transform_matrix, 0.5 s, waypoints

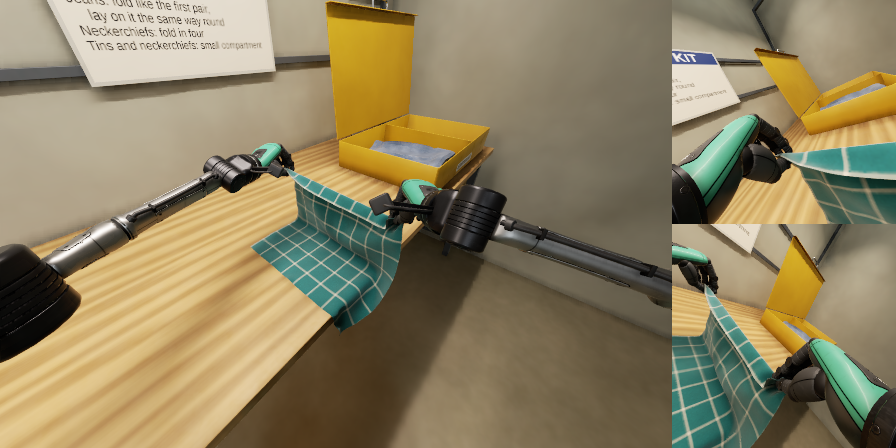R 569 -127 1001, 44 13 -89, 90 -9 43, 0, tips 14 44 124, 25 49 125, 4 51 127, -13 47 122, -28 49 110. L 802 133 1000, 58 -33 -75, -76 13 -64, 0, tips 15 -44 122, 21 -57 125, 4 -57 124, -13 -53 122, -28 -54 109. Base. Head 0 28. Camera 156 0 1291, 80 0 -59, 0 -100 0
right matrix: 0.024 0.898 0.440 0.569 0.987 -0.092 0.133 -0.127 0.160 0.431 -0.888 1.001; gripper: 0.000; thumb: 0.014 0.044 0.124; index: 0.025 0.049 0.125; middle: 0.004 0.051 0.127; ring: -0.013 0.047 0.122; little: -0.028 0.049 0.110
left matrix: -0.305 -0.758 0.576 0.802 -0.936 0.127 -0.329 0.133 0.176 -0.640 -0.748 1.000; gripper: 0.000; thumb: 0.015 -0.044 0.122; index: 0.021 -0.057 0.125; middle: 0.004 -0.057 0.124; ring: -0.013 -0.053 0.122; little: -0.028 -0.054 0.109
base: 0.000 0.000 0.000
head: -0.001 0.489

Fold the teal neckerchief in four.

right matrix: 0.025 0.906 0.422 0.602 0.987 -0.090 0.133 -0.156 0.158 0.414 -0.897 0.998; thumb: 0.018 0.064 0.115; index: 0.019 0.036 0.120; middle: 0.005 0.041 0.122
left matrix: -0.299 -0.754 0.585 0.835 -0.937 0.117 -0.328 0.105 0.178 -0.646 -0.742 0.998; gripper: 0.001; thumb: 0.017 -0.053 0.118; index: 0.020 -0.048 0.122; middle: 0.004 -0.054 0.123
